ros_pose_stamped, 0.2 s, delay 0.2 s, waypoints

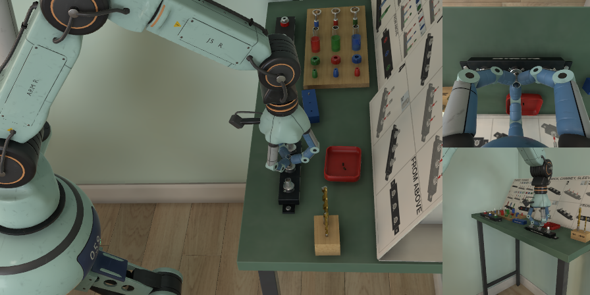R 478 67 37, 0 0 -100, 53 84 0, 6, tips 0 -10 131, 9 6 131, -11 5 131. Camera 552 -797 958, -16 70 -70, 99 8 -15
pose: {position: {x: 0.4776, y: 0.0667, z: 0.0369}, orientation: {x: 0.278, y: 0.960, z: 0.002, w: 0.001}}
gripper: {position: 0.0062}
thumb: {thumb_x: 0.0000, thumb_y: -0.0103, thumb_z: 0.1311}
index: {index_x: 0.0093, index_y: 0.0059, index_z: 0.1314}
middle: {middle_x: -0.0109, middle_y: 0.0050, middle_z: 0.1314}

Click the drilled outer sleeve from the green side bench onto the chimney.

pose: {position: {x: 0.4780, y: 0.0667, z: 0.0298}, orientation: {x: 0.278, y: 0.960, z: 0.004, w: 0.003}}
gripper: {position: 0.0028}
thumb: {thumb_x: 0.0000, thumb_y: 0.0038, thumb_z: 0.1201}
index: {index_x: -0.0098, index_y: -0.0071, index_z: 0.1114}
middle: {middle_x: 0.0120, middle_y: -0.0042, middle_z: 0.1114}
